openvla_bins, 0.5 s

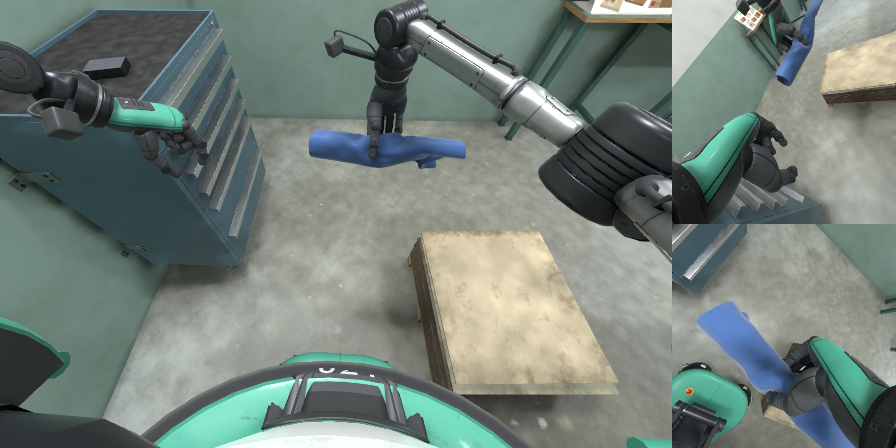R 82 -160 551, -4 93 37, 8 -37 93, 24, tips 20 18 125, 21 60 127, 4 54 126, -13 53 121, -28 51 109. L -275 -110 473, 1 56 83, -76 54 -36, 20, tips 15 -22 124, 16 -72 125, 6 -43 74, -10 -41 66, -21 -39 60. Base. Head 4 52. Camera 526, -1 -55 -83

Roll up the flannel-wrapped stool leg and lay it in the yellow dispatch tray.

128 128 128 128 128 128 25 128 128 128 128 128 128 128 128 128 128 128 128 128 128 128 128 128 128 128 128 128 54 128 128 128 128 128 128 128 128 128 128 128 128 128 128 128 131 128 128 128 128
